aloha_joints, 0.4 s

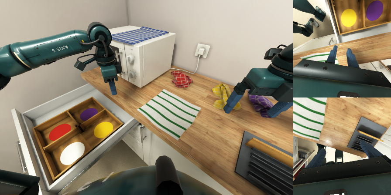R joints 110 63 -87 121 -72 103 -121, 361 -255 348, 0 -1 -100, 1 -100 1, 110. L joints 97 46 -85 101 -83 99 -4, 459 207 299, 0 1 -100, 86 50 1, 30. Torso joints 412. Base. Head 8 42. Camera 112 12 587, 73 10 -67, 14 -99 0
[1.694, 0.807, -1.481, 1.771, -1.457, 1.735, -0.067, 0.28, 1.923, 1.103, -1.521, 2.107, -1.248, 1.800, -2.106, 1.00, 0.412, 0.000, 0.000, 0.000, 0.141, 0.735]

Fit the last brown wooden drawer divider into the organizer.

[1.695, 0.807, -1.481, 1.772, -1.457, 1.735, -0.067, 0.28, 1.923, 1.103, -1.521, 2.107, -1.248, 1.800, -2.106, 1.00, 0.412, 0.000, 0.000, -0.194, 0.144, 0.733]
